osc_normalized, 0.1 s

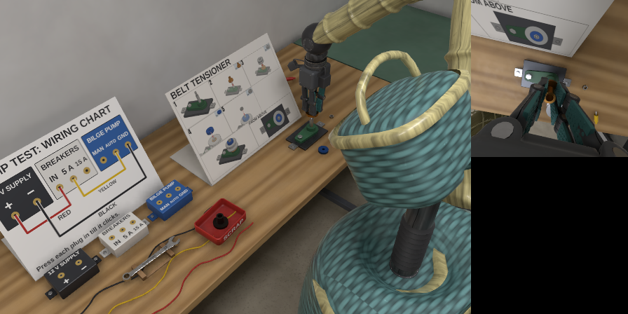R 667 -447 960, 0 1 -100, 5 -100 -1, 16. Base. Camera -140 439 1874, 59 -43 -69, -63 -78 -6

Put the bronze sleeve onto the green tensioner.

[0.003, -0.001, -0.009, 0.000, 0.000, 0.000, 1.00, 0.000, 0.000, 0.000]
